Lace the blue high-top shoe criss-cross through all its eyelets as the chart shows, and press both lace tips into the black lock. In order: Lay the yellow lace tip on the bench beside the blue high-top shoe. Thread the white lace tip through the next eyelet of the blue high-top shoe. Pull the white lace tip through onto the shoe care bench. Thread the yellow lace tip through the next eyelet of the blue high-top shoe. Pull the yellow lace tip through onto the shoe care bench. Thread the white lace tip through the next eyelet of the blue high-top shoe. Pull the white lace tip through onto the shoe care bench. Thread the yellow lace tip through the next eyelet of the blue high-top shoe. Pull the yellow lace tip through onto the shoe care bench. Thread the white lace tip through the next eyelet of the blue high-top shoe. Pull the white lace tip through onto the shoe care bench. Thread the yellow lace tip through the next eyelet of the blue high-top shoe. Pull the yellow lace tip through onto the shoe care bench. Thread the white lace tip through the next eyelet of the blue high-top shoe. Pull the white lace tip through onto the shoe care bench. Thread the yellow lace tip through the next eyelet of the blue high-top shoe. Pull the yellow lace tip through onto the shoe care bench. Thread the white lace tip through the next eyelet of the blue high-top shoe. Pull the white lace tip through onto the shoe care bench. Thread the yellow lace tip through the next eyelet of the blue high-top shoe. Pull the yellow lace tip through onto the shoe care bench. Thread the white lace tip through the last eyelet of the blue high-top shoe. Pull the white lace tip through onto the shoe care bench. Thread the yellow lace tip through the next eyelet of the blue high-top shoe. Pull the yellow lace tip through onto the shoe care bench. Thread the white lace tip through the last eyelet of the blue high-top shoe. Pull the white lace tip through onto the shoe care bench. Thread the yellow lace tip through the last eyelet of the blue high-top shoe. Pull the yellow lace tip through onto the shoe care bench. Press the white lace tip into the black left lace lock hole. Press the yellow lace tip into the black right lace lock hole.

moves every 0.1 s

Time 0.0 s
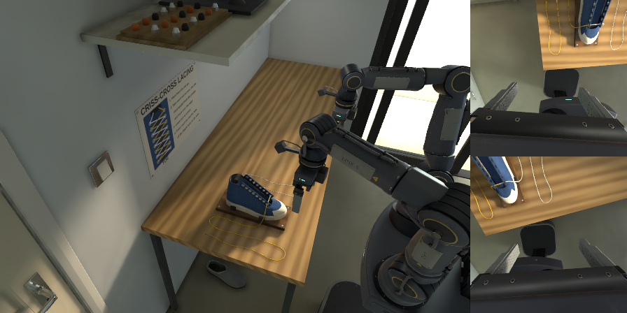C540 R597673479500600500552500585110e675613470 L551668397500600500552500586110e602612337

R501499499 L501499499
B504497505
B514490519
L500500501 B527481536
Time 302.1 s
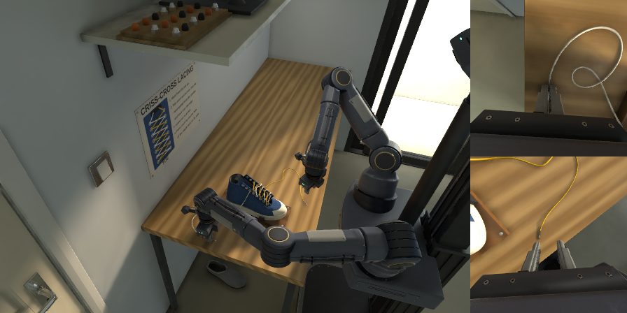C540 R583741474510596526576476560030e600638517 L478764427500600500536500593003e533693373

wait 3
R499499501500499500500 L501494499500500501504
R496498503499496500500 L501487499e499498498
R490497507497492500500 L502478500501499500500
R485497510496488500500 L504472502501497500500
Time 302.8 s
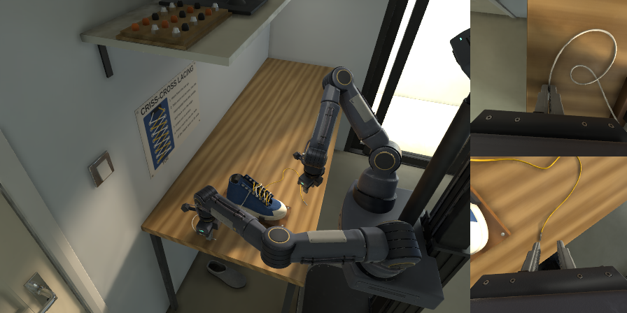C540 R580741475509596525573477565030e602638518 L478760427500600500535500594003e533691372

R481497513495485500500 L507469503502493501500
R479496514494483500500 L511470504503489501500
R478496514493482500500 L514476505504485501500
R478496514493482500500e511509517 L516481506504483501500
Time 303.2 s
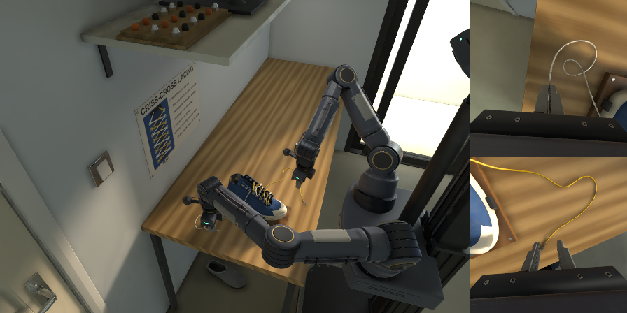C540 R572740481504598518556483581030e608639524 L481748429498600504521497598003e534684367

R477496514493482500500e510511517 L517484507504482502500e502492486
R478496515494482500500e508511515 L517484507504482502500
R478495514494482500500e507511514 L516484507505482502500
R479495514494482500500 L516484507505482501500
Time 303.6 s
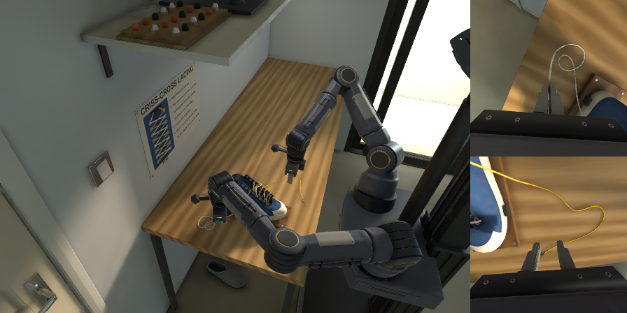C540 R562738487501600509533491594030e612643530 L488742432493599509496491599003e535680361

R479496513494482501500 L516485507505482501500
R480496512494483502512 L517484507504482502500
R481496510495483504500 L517484507504482502500
R484495507497483506500 L517484506504482502500e504489493
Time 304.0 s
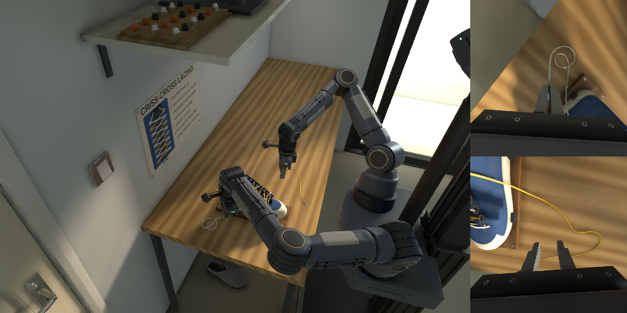C540 R554737492497600500509500600030e614648535 L494735435488599512471485594003e537674358

R486495503498484509500 L516484506505482502500e504491493
R488495500499485512500 L516484506505482502500
R489496500499486513500 L516485506505482501500
R490495499499486513500e513505509 L516484507504482501500
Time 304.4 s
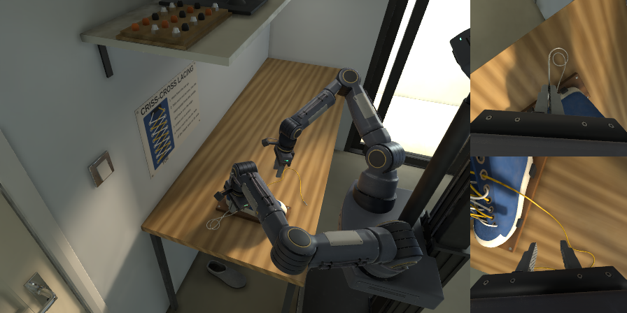C540 R548735493483598497487501599042e618649537 L501729437482597515449478583003e539669355

R489495499499486513500 L516484506504482502500
R489495499499485513500 L516484506504482502500
R489495498499485513500 L516484505505482502500e504488501
R490495498499486513500 L516484506505482502500
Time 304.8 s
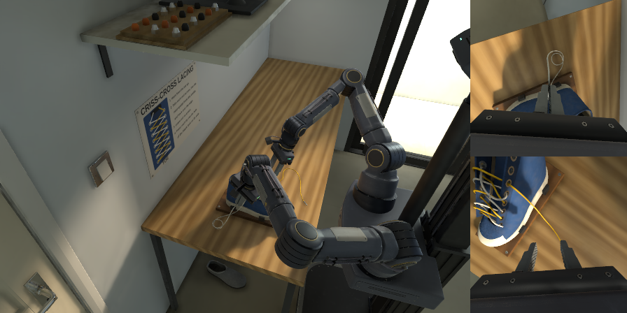C540 R543733493467594490466498594042e624651541 L507723440475596515430471565003e541662355

R490495498498486513500 L517484506505482502500
R490495498498486514500 L517484506504482502500
R490494498499486514500 L516487509504483501500
R491494498499486513500e511519512 L513491513503486501500
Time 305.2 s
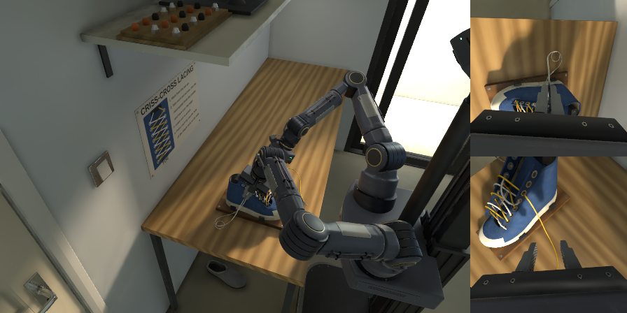C540 R539731492453586480449492586042e629655545 L513717443469594514417466544003e543656357

R491494498499485513500e511524513 L512496520502489501500e497498521
R491495498499486513500e510526513 L510502526502493501500e494504527
R491494497499486513500 L508507532e492508532
R491494497498485513500 L505510533e493509534
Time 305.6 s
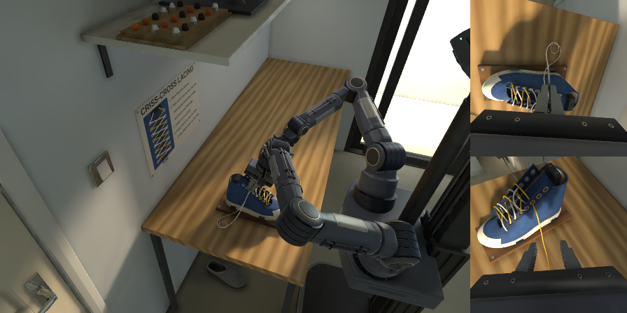C540 R535729492443576468435482574042e633665550 L517717453467593513413464533003e541656368

R491494497498485513500 L504510529e495508530
R491494497499486513500 L503508522e496508523
R492493497499486513500 L502504513
R492493497499486513500 L502503506
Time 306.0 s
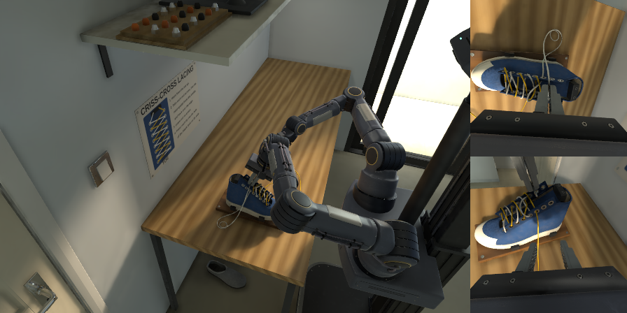C540 R531727491439565455425471560042e636680554 L518721463467593513413464534003e540659378

R492494497499486513500 L501501502
R492494497499485513500
R493494497499485514500
R493494496499486513500
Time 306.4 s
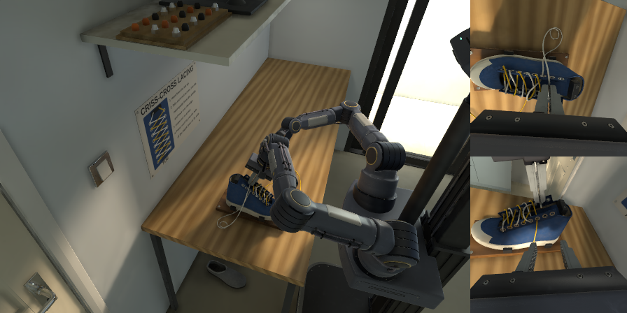C540 R528725490439552441421457544042e636699554 L519722464467593513413464534003e540659378

R493496494499487512500
R493498492499488510500
R493502490500491508500
R494504488500494506500
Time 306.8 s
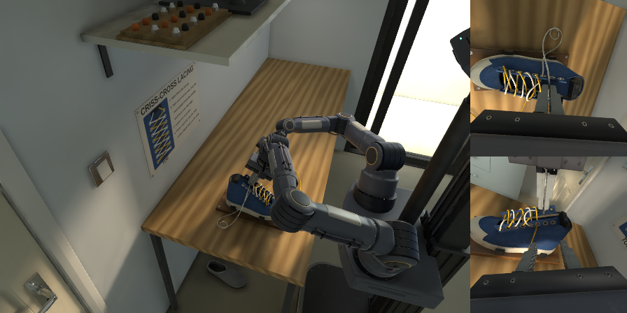C540 R524724488442543430422446531042e632712552 L519722464467593513413464534003e540659378

R496505489
R498504492
R499502495500500500500
hold
